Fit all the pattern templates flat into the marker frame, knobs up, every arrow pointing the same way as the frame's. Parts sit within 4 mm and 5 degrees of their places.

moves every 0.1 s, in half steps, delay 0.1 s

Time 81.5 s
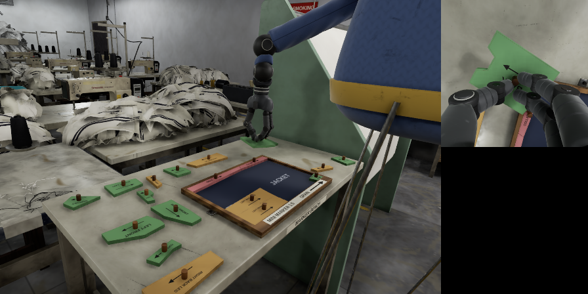C519 R543581525500600500581500441001t500487677i515514679m485508677e636440533

R512496413498536498500
R512496413498536500500e496506500
R514498413498538500500e494508500
R514498413498538498500
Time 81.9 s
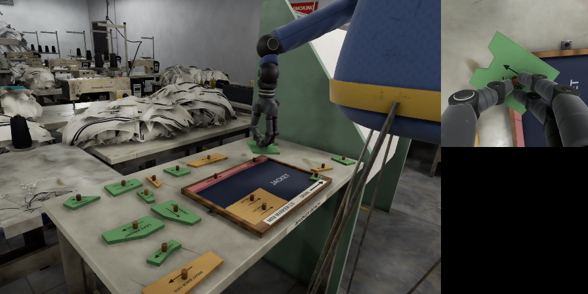C519 R546581506501600500562499421001t500487677i515514679m485508677e635442533

R512496413498538498500
R510496412500536500500
R512498411500536500500
R514498411498538500500
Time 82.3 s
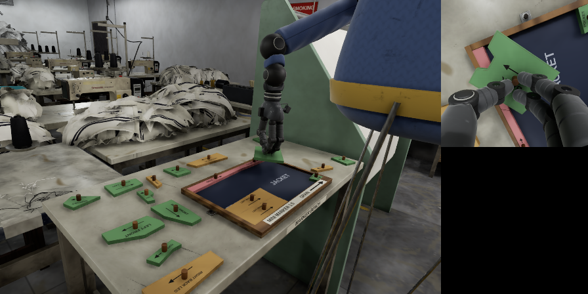C519 R548580488501600499537499407001t500487677i515514679m485508677e632445533

R512496415498538500500e474514500
R512498413498536500500
R512498413498536498500
R512498413498538498500
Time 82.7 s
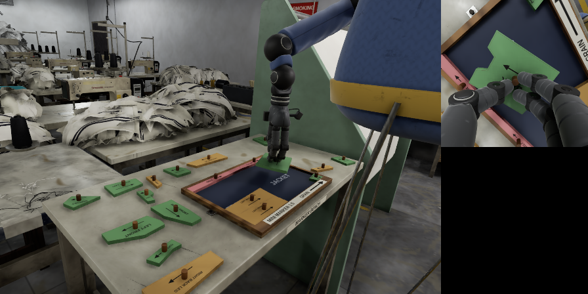C519 R551581469501600499510499401001t500487677i515514679m485508677e625449534

R512500415498536500500
R512506421498534500500
R508522442498524500500
R504538464500514500500e482532493
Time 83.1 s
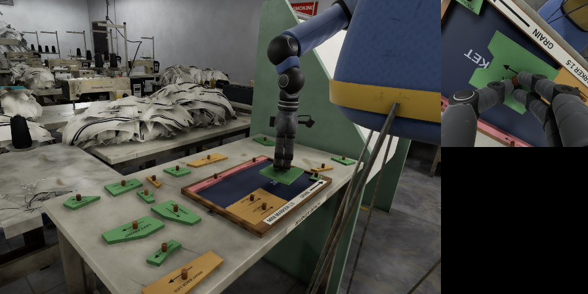C519 R553581452501600497484498401001t500487677i515514679m485508677e614456533

R503534484500506500500
R500522494
hold
hold
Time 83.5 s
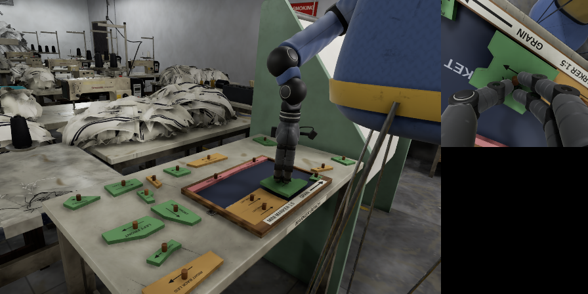C519 R554589447501600497477498403001t500487677i515514679m485508677e611462532

hold
R500498496
hold
R500498496
